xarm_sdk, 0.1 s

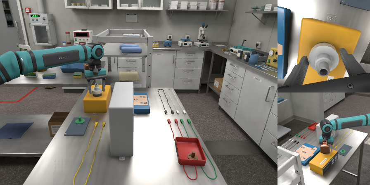R 691 528 996, 1 0 -100, -95 -31 0, 67. Base. Camera 763 -503 1398, 15 91 -38, 99 -16 2
arm.set_servo_cartesian([691.0, 527.8, 996.1, -179.8, -0.3, -71.8])
arm.set_gripper_position(518)
base.move(0.0, 0.0, 0.0)

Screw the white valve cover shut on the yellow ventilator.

arm.set_servo_cartesian([691.2, 527.6, 996.0, -179.9, -0.3, -48.1])
